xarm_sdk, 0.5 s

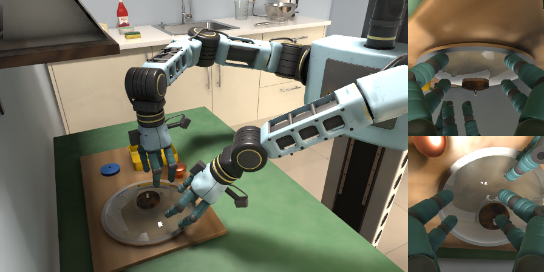R 569 -250 91, -1 1 -100, 25 97 0, 51, tips 18 -34 131, 19 33 131, -19 33 131, -19 -33 131. L 572 -157 48, 35 -55 -76, 84 54 0, 64, tips 18 41 131, 19 -40 131, -19 -42 131, -19 41 131. Base. Camera 884 266 512, -59 -65 -48, -73 68 -2
right.set_servo_cartesian([568.6, -249.6, 90.6, 179.8, -0.7, 165.8])
right.set_gripper_position(387)
right.move_thumb(18.3, -33.6, 130.9)
right.move_index(18.6, 33.4, 130.7)
right.move_middle(-18.6, 33.4, 131.0)
right.move_ring(-18.6, -33.0, 131.1)
left.set_servo_cartesian([572.0, -157.3, 48.2, -179.8, 40.4, 122.6])
left.set_gripper_position(490)
left.move_thumb(18.1, 40.9, 130.8)
left.move_index(18.6, -39.6, 130.7)
left.move_middle(-18.6, -41.6, 131.0)
left.move_ring(-18.6, 41.5, 130.8)
base.move(0.0, 0.0, 0.0)

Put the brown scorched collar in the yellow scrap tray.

right.set_servo_cartesian([618.2, -228.7, 89.3, 180.0, -0.3, 133.6])
right.set_gripper_position(389)
right.move_thumb(18.3, -33.8, 130.9)
right.move_index(18.6, 33.8, 130.7)
right.move_middle(-18.6, 33.7, 131.1)
right.move_ring(-18.6, -33.3, 131.1)
left.set_servo_cartesian([572.2, -157.6, 40.1, -180.1, 40.2, 122.3])
left.set_gripper_position(515)
left.move_thumb(18.5, 42.0, 131.1)
left.move_index(18.6, -40.6, 131.2)
left.move_middle(-18.6, -41.7, 131.0)
left.move_ring(-18.6, 41.8, 130.8)
base.move(-0.1, 0.0, 0.0)
